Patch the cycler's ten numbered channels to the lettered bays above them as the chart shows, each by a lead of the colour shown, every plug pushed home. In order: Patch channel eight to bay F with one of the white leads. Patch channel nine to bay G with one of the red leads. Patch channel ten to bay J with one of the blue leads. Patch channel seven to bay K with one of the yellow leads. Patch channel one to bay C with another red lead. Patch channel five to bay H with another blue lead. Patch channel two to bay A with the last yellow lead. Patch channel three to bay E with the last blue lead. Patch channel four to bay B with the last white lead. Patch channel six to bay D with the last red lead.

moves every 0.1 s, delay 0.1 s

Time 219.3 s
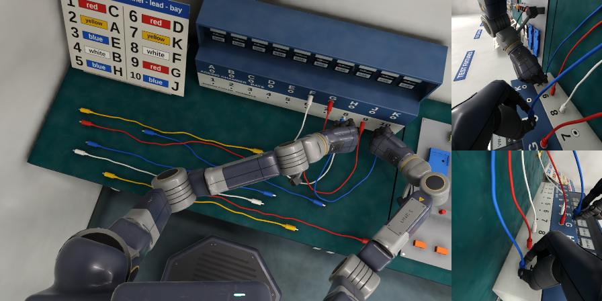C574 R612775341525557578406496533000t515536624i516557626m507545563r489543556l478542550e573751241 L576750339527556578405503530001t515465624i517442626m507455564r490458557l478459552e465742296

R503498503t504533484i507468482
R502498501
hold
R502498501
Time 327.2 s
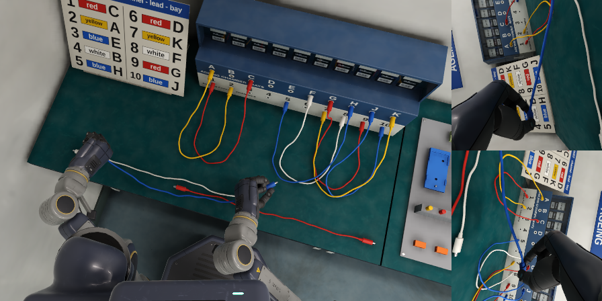C574 R524751300572556541453497588002t515534624i516557626m507544564r490543557l479542552e546762211 L410752334463555575411504454001t514465624i516443626m507455563r490457556l478459551e442760232

R510489528500483500500t501513496i502487496m500501499l500500499 L548497503499517500500t501489497i502511496
R510492530500484500500t501514496i502485495r500500499 L550500503500515499500t501491498i501509497
R510494531501486500500t502515495i503484494 L550502503500514499500m500500501
R511495532501487500500t502517494i503482493 L550504503500514500500l501500501
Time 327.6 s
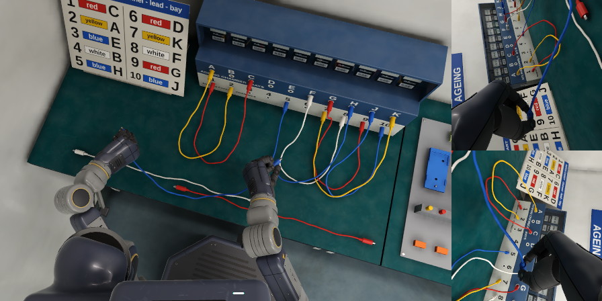C574 R528747313560556557433497574001t514534624i516557626m507545563r490543556l478542551e544762210 L433751335483556581403504477002t514466625i516443626m507455563r490457556l478459551e440759231

R511496532500487501500 L550505504500513500500
R510498532500487501500i502483493 L550506504500513499500r500500501
R510498531500487500500t503516495 L550507504500513499500t502488496i502511496
R510498531500488500500 L550508504501512500500t502487496i502512496r500500499
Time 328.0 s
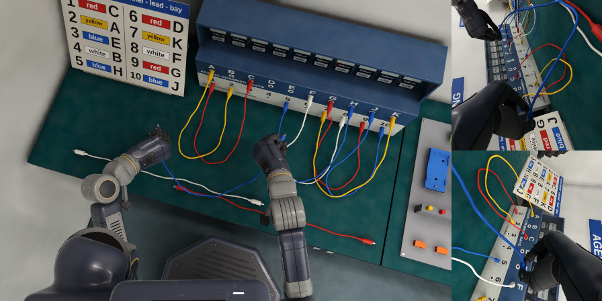C574 R533745328548556567420497560001t514534624i516556626m507545563r490543556l478542551e541762219 L455753337499556583400504497002t514466625i516443626m507455563r490457557l478459552e436759229

R510499531501488500500 L549508505501512500500t502485495i503514495r500500499l500500499
R510500530501488500500 L548508506501512500500t502484495i503516494m500500499
R510500530500488500500t503515495i503485494 L548509508501512500500t502483494i503518493
R509501529500489501500t502513496i502487495 L548511510502511501500
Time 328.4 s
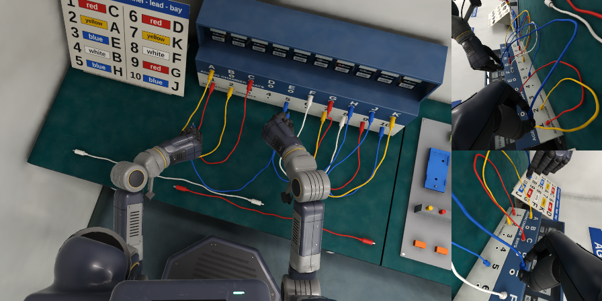C574 R537745342535556575411497545001t514534624i516556626m507545563r490543556l478542551e542761232 L478757339514555582401503515001t514465624i517443626m507455563r490457556l478459551e435760235

R509503527500490501500t502514496i502486495e503492526 L546514514503510501500
R508506524501491500500t502511497i501490497m500500499 L542517519504509501500l500499500
R505510518501493500500t502509498i501492498 L537521524505507502500
R504514511t502508498m500499501 L529524531506504502500
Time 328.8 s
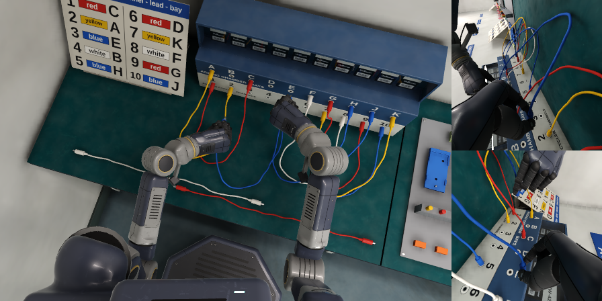C574 R541747354524556579405496531002t514534624i516557626m507545563r490543556l478542551e544758243 L498764347525552582404500529001t514465624i517443626m507455563r490457556l478458551e439762245

R502515506r500500501l500500501 L523523535506501502500
R501513503i502490497 L521519534505500501500
R501509502 L520514529503500501500
R501505502 L518509523
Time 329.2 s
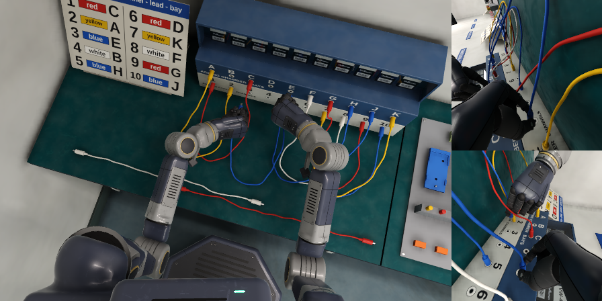C574 R542754358523556580405496530001t515534624i516557627m507544564r490543557l478541552e544757244 L510774361526546585405495531001t514465624i517443626m507455563r490457556l478458551e446762256

R500503501 L513505515501499500500
R500501500 L506502507t503485495i502516494
Lt502490497i501512496
Lt501492498i500509497
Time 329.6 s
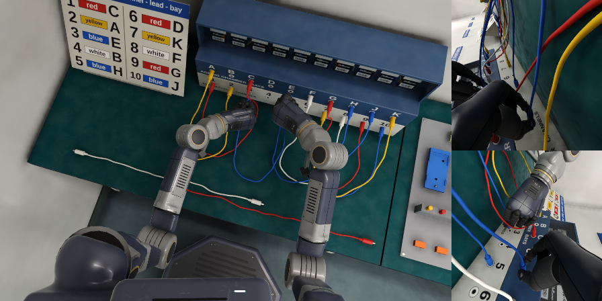C574 R542755358522556580405496530001t515534624i516557627m507544564r490543557l478542552e544757244 L515776367525545586405495530001t514465624i517443626m507455563r490457556l478458551e450761262

Lt501492498m500500501l501501501
Lr500500501
hold
L499500500
hold
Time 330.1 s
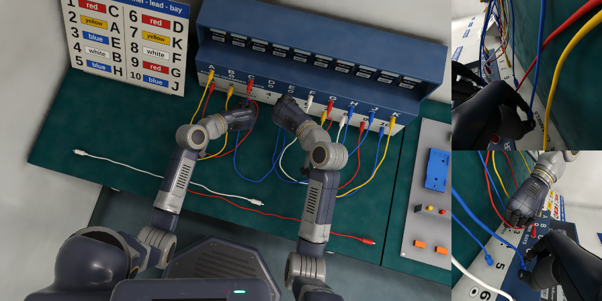C574 R542755358523556580405496530001t515534624i516557627m507544564r490543557l478542552e544757244 L514776367525545586405495530002t514466625i516443626m507455563r490457557l478459551e450761262

hold
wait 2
L500500501t502489497i502511496m500501501
L501500503t502486496i502514495
L501500504i502515495m499500500r500500499
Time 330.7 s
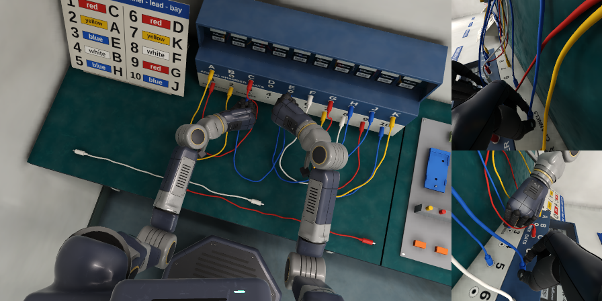C574 R542755358523556580405496530001t515534624i516557627m507544564r490543557l478542552e544757244 L514776367525545586405495530002t514466625i516443626m507455564r490457557l478459552e451761262

L501499504
L501499503m500499499
L501498502500501500500t502485496i503515495l500499499
L500497502t502484495i503516494
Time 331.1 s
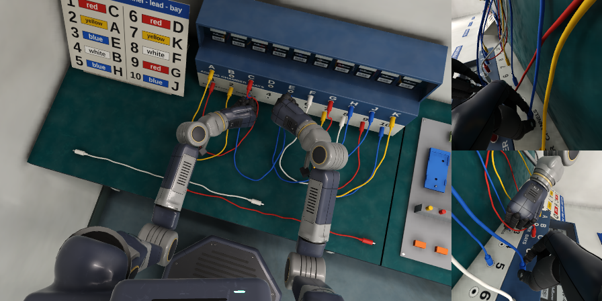C574 R542755358523556580405496530001t515534624i516557627m507544564r490543557l478542552e544757244 L515776369525545586405495530002t514466625i516443626m506455564r490457556l478459551e451760264

L500497502t502481493i503519492
L501497503t502478492i503522491
L501497503t503475490i505524489
Lt503473489i505526488
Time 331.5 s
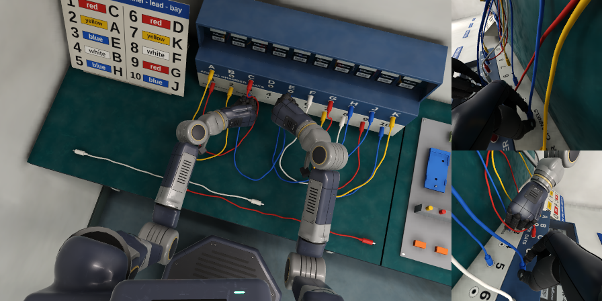C574 R542755358523556580405496530001t515534624i516557627m507544564r490543557l478542552e544757244 L515776369526545586405495531001t514466625i516444626m507455563r490457556l478458550e452760265

Lt504471488i505529486
hold
L500497502
L500497502500500500500t504468485i506532483
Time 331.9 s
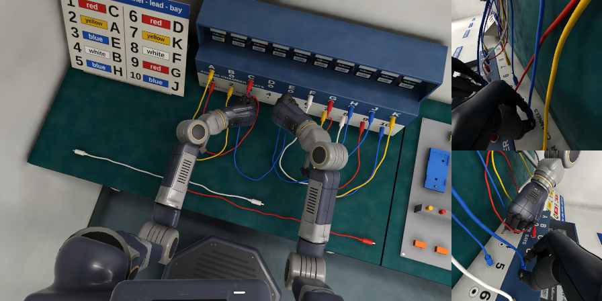C574 R542755358523556580405496530001t515534624i516557627m507544564r490543557l478542552e544757244 L515776369526545585405495531001t515465625i516444626m507455563r490457556l478458550e452760265

L500497503t505465484i507534482
L500497504t505465483i507534481
L499497505
L499497507i507535481
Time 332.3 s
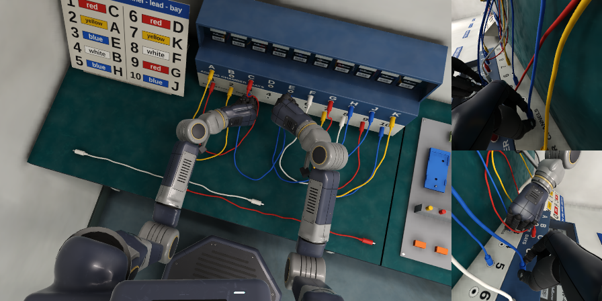C574 R542755358523556580405496530001t515534624i516557627m507544564r490543557l478542552e544757244 L515775370526545585405495532001t515465625i516444626m507455563r490457556l478458550e452760265

L500497508t505465483
L499497509
L499496510
L499496511
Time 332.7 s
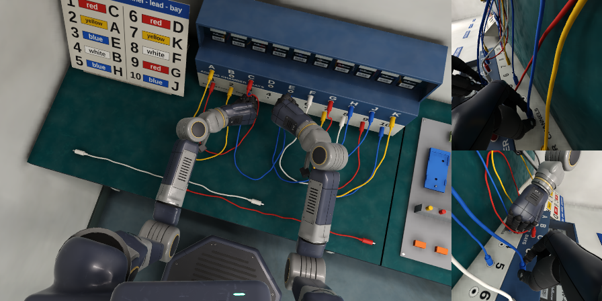C574 R542755358523556580405496530001t515534624i516557627m507544564r490543557l478542552e544757244 L515775370526546585405495532000t515464624i516444626m507455563r490457556l478458550e453760267

L499496512
hold
L498496506
L498497504
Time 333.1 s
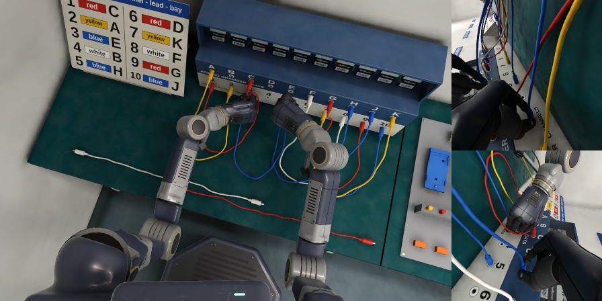C574 R542755358523556580405496530001t515534624i516557627m507544564r490543557l478542552e544757244 L516775371527546585406495533000t516464624i516443626m507455563r490457556l478458550e453759268

hold
hold
hold
R499500502t502511497i501488496 L499497503t503469486i506533483l500500501
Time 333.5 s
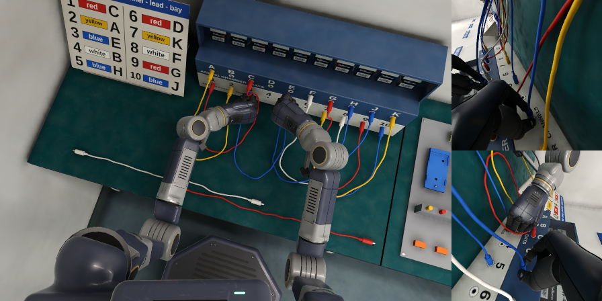C574 R542755358523556580405496530001t515534624i516557627m507544564r490543557l478542552e544757244 L516775371526546585405495532000t515464624i516443627m507455563r490457556l478458550e453759267

R499501504t502512496r500500499l500500499 L499498502t502484494i503517492m500500502r500502504l501502502
R499501504m500501499 L499499501t500502499i500497498m500501506r500504506l501503505
R500501503 L499499500t500508500i499491499m500501507r500502505l501502508
R501499503499500500500 L500499499t500509500i498490499r500500503l500501507
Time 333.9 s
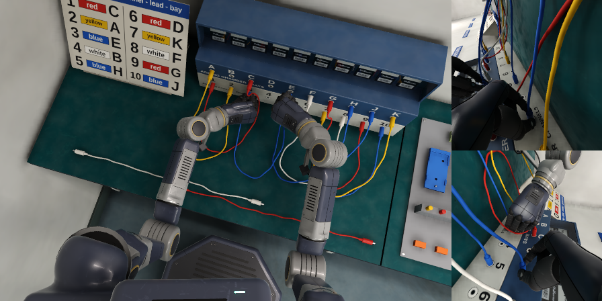C574 R542755360522556580405496530001t515535624i516557627m507545563r490543556l478542551e545757245 L515775371526545585405495531002t515465624i516441625m507455567r490460561l479461554e453759267

R502498502498499500500 L500498498t500508501i498491500r500500502l500500506
R502498502498499500500t501513496i503485495 L500498498t500503500i499497500m499500502r500500502l500500504
R502498503498500500500t501516495i503483494 L500499498m499500502r500500502l500500503
R502499503498500500500t501518493i503481492 L500499498i500502500r500500502
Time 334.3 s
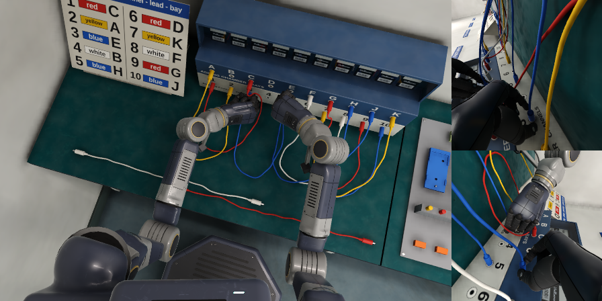C574 R542755361521558578404497529001t516535624i516557627m507545563r490543556l478541551e545756247 L515775371526545586405495531014t515473624i515432625m506456571r490460564l479461561e453760266

R502499503t501520493i503479491 Lm500500502r500500502
R503498503499500501500t501522492i504477490 L500499499
Rt501523491i504476489 Li500501500m500500502
R501500502500500500500 Ll500500499
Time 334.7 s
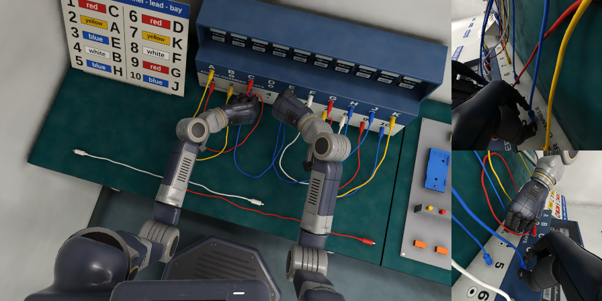C574 R542755361521560577404496528001t516535624i519557627m507545563r490543556l478541551e546755249 L515774370526545586405495531013t515473624i515433625m506456573r490460566l479461562e453760266

Ri502476489
hold
Ll500500499
Ll500500498
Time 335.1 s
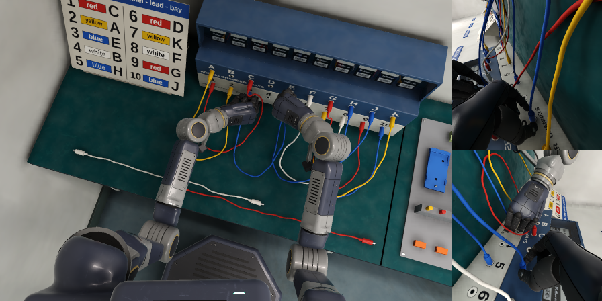C574 R542755361521560577404497528001t515535624i516556626m507545563r490543556l478541551e546755249 L515774370526545586405495531013t515473624i515433625m506456574r490460566l479461561e453760266

hold
hold
hold
R502499502t503527488i505473487 Ll500499500
R502499503t505532485i507468483
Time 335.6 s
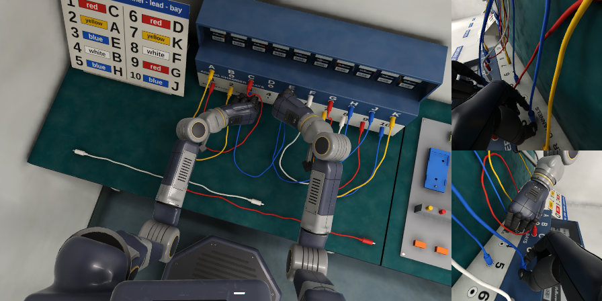C574 R542755361521560577404497528001t515535624i516556626m507545563r490543556l478541551e546755249 L515775370526545586405495531013t515473624i515433625m506456574r490460566l479461559e453760266

R503499504t505533484i507467482
R503500505
R504500506
R505499507 Ll500501501
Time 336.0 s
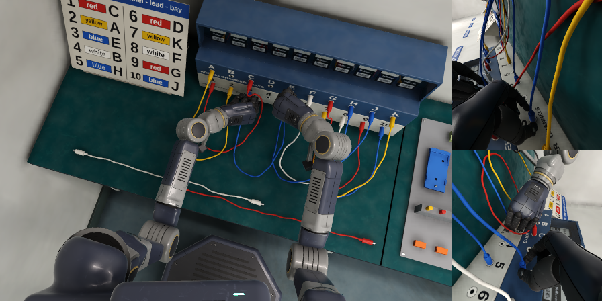C574 R542755361520561577404497528000t516536624i516557626m507545563r490543556l478541551e546755250 L515774370526545586405495531013t515473624i515433625m506456574r490460566l479460559e453760266

R506498508
R506499509t502531485i507466482
R506499507
Rt503531485i507465481 Ll501500500
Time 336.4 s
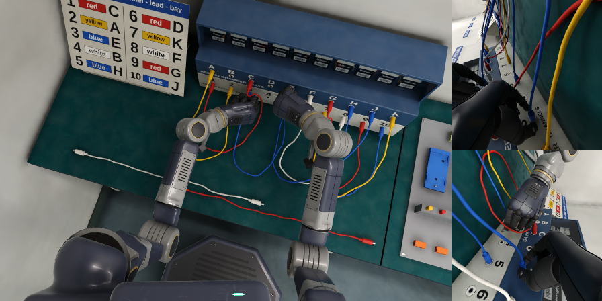C574 R543755363520561577404497527000t516536624i516557626m507545563r490543556l478541551e546754251 L515774370526545586405495531013t515473624i515433625m506456574r490460566l479461560e453760266

R504499504
R503500502
hold
hold
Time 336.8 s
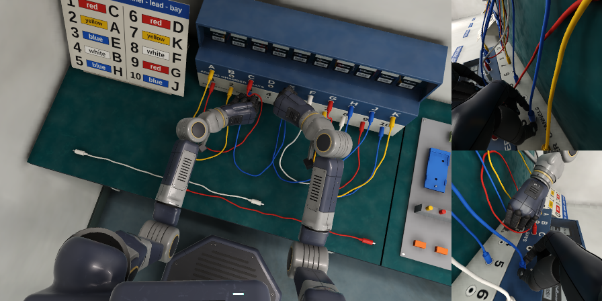C574 R543755363520561577404497528000t516536624i516557626m507545563r490543556l478541551e546754251 L515775371526545586405495531013t515473624i515433625m506456574r490460566l480461560e453760266

hold
R502499501t502524490i505473487 Ll499500500
R501499500t501509498i502490497 L500500499
R500499499t500499500i500501500 L500499498
R500498498t501498500i500502500 L499498496
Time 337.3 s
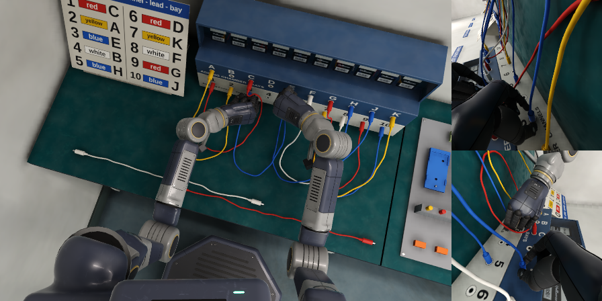C574 R543755362520560577404497528001t516535624i517557626m507545563r490543556l478541551e546755250 L515775370526545586405495531013t515473624i515433625m506456574r490460566l479461560e453760266

R499497497t500497499i499503499 L498496493
R498495494t500496499i499503499 L496493488
R497493489501501500500t500493500i499509499m500498503r500499502l501498502 L493488481499499499500l500500499
R496490487501502500500t499495501i499507500m500499503r500498506l501498505 L490484474498498499500
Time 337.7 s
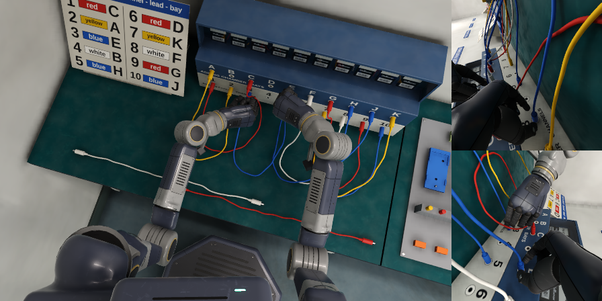C574 R543753361521560577404497529007t516531623i516561626m507545563r490543556l478541551e546755250 L514773367526545585405495531013t515473624i515433625m506456574r490460566l478461560e451760264

R495488487501504499500m500499507r500499504l500499504 L486476469496496498500
R495488487502506499500m500500504r500499503l500499503 L482469467494494498500
R494491485502510499500i500499500r500500502l500500502 L475468470493490497500l500500501
R492493482502513499500m500500502 L467471473493486497500
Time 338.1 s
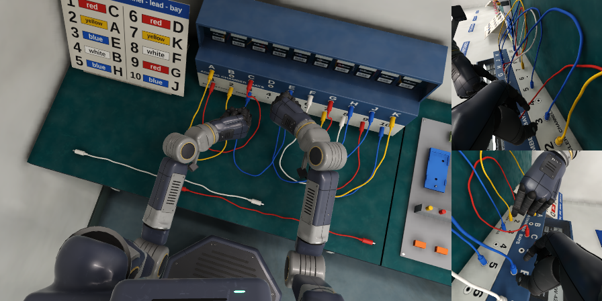C574 R541749355528558577407497536013t515527625i515567626m507544569r490541561l478539556e544757245 L506761354521550584403499524013t515473624i515433625m506456574r490460566l478461559e445762255

R489497478501516499500r500500502l501500502 L460477478495484498500
R488500475501518500500m499500502r500500502 L456484483497482498500
R488502473501519500500m499500502l500500502 L454490487499481499500
R488504472500519500500m500500502r500500502l500500502 L454494489500481500500
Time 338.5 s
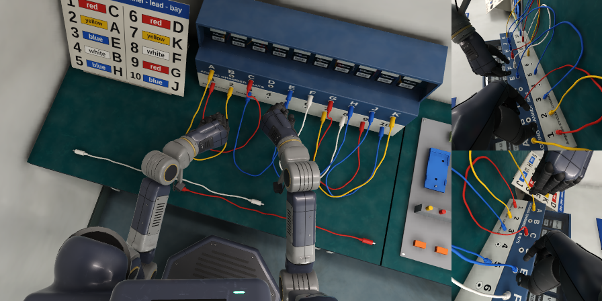C574 R537748345546556569418497558013t515527625i515566626m506544571r490541564l479539558e541760235 L488753345501556583400504499013t515473624i515433625m506456574r490460566l478461560e438762245

R489505473500520499500m500500502 L455497490500481500500
R490506474500520499500m500500502 L455499491500481500500
R490506474500519500500m500500502r500499501 L455501492500481501500
R490507475500519500500 L455503492500481501500
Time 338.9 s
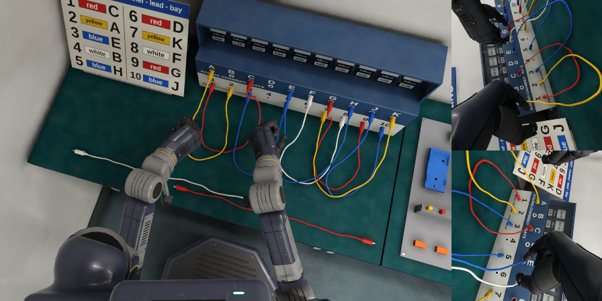C574 R532751333564556552438497579013t515527625i515566626m506543573r490541565l478539560e539762227 L466752342478556580404504471013t515473624i515433625m506456574r490460566l478461560e431759233

R490507476500520500500 L456504492500481500500
R490508476500520500500 L456505492500481500500
R490508476500519500500 L456506493500481501500
R490508476500519500500 L456507493500481501500
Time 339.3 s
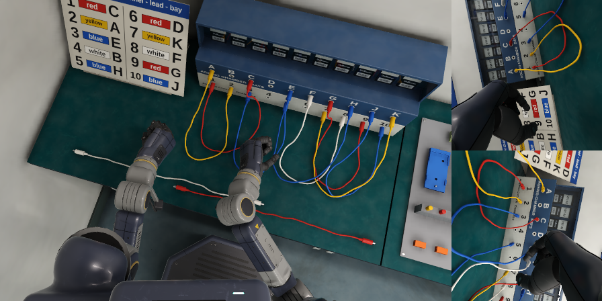C574 R527754322576556532463496593013t515527625i515566626m506543574r490540566l479539560e538762226 L446754339456556570417504445013t515473624i515433625m506456574r490460566l478461560e429755223

R491508476500520500500 L456508493500481500500
R491509476500520500500 L455509493500481500500
R491511476499519500500 L454511494500481500500
R491513476499519501500 L453512495500481500500
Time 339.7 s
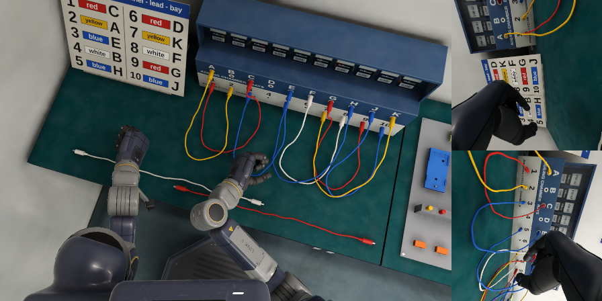C574 R523758311582556509492496600013t515527625i515566626m506543574r490540566l479539560e535761231 L425758336438556555436504423013t515473624i515433625m506456574r490460566l478461560e432753217

R492515477499518502500 L452514495499482499500
R492517478500517502500 L451516496499483498500
R493518480500515503500 L453518497499486497500
R495519483500512505500e491500495 L457519498498489496500
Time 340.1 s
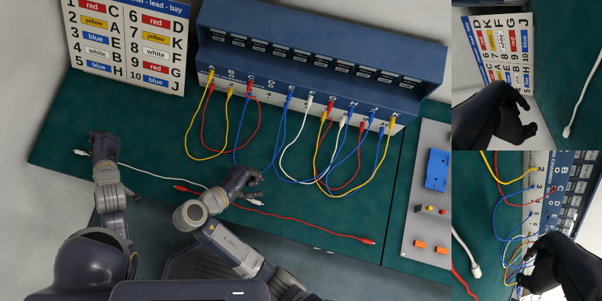C574 R519765301580558488518496598013t515527625i515566626m506543574r490540566l479539560e530760234 L403765335427559536458504409013t515473624i515433625m506456574r490460566l478461560e437755219

R496519487501509506500e494501491 L464518499498492496500
R498517490501505505500e499501493 L473516500499495496500
R500510495 L486509500500497498500
R500503498500501501500
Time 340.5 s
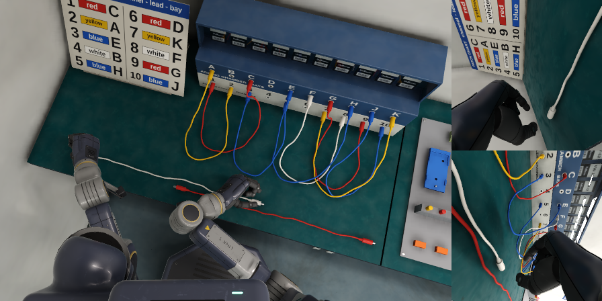C574 R517773296574564480529496596013t515527625i515566626m506543574r490540566l479539560e528760232 L389774335428564527468504405013t515473624i515433625m506456574r490460566l478461560e440758226

hold
hold
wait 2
L501499498
hold
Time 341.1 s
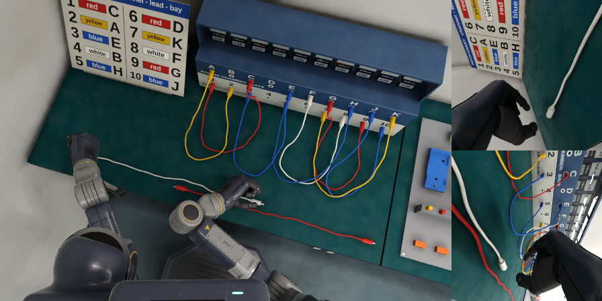C574 R517774295574564479530497595013t515527625i515566626m506543574r490540566l479539560e528760232 L389774335428564526469504405013t515473624i515433625m506456574r490460566l478461560e440758227

hold
hold
R502508498 L501507499500499500500
R503516497500501500500 L501515499
R503519497500502500500 L500518499500499500500
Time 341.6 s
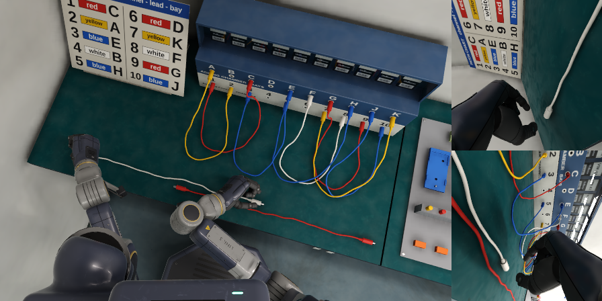C574 R517776295574564479530497595013t515527625i515566626m506543574r490540566l479539560e528760231 L389776335427564526470504405013t515473624i515433625m506456574r490460566l478461560e440758226

R501517498 L500517499500499500500
R501514499 L500514499500499500500
R501511499 L501510499
R501506499 L501505499
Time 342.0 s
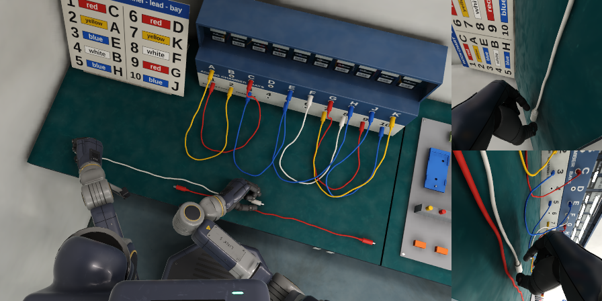C574 R518783295573564478532497595013t515527625i515566626m506543574r490540566l479539560e530760230 L388783335427564524471504404013t515473624i515433625m506456574r490460566l478461560e440757225

hold
hold
hold
R501502499499500494500t500506500i500494500 L501501498501499506500t500496500i500505500
R502504499497501490500 L501504498503499510500
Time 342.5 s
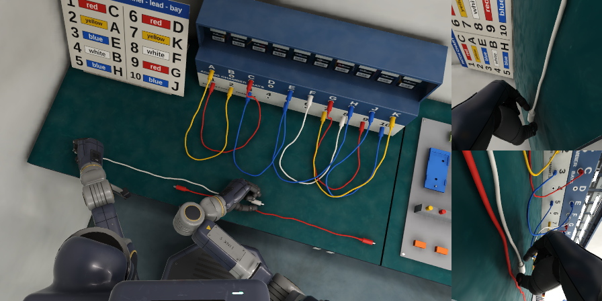C574 R518784295573564478532497595013t515527625i515566626m506543574r490540566l479539560e530760230 L389784335427564524471504404013t515473624i515433625m506456574r490460566l478461560e440757225

R503504499498501493500i500494500 L502504499502500507500
R504503499t501506500i501493500 L501502499t501496500i501505500
Rt502506500i501494500 Li501505500
Rt502506500i501493500 Lt502496500i501505500
